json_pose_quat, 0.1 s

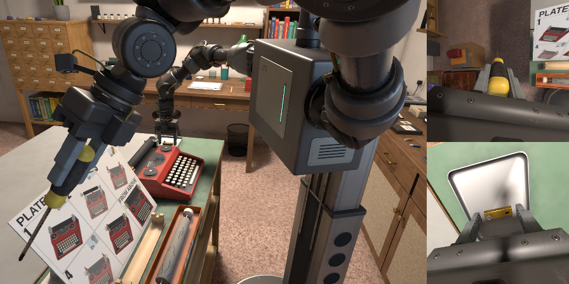R 390 -649 818, 0 0 -100, -94 34 0, 68. L 564 320 1246, 56 15 -82, -48 -74 -47, 29. Base. Camera 437 704 1472, -19 -88 -44, -98 20 2
{"right": {"position": [0.390, -0.649, 0.818], "rotation": [0.001, -0.573, 0.820, 0.002], "gripper": 0.068}, "left": {"position": [0.564, 0.320, 1.246], "rotation": [0.172, -0.899, 0.316, -0.251], "gripper": 0.029}, "base": [0.000, 0.000, 0.000]}

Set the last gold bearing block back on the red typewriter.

{"right": {"position": [0.390, -0.648, 0.818], "gripper": 0.028}, "left": {"gripper": 0.000}}
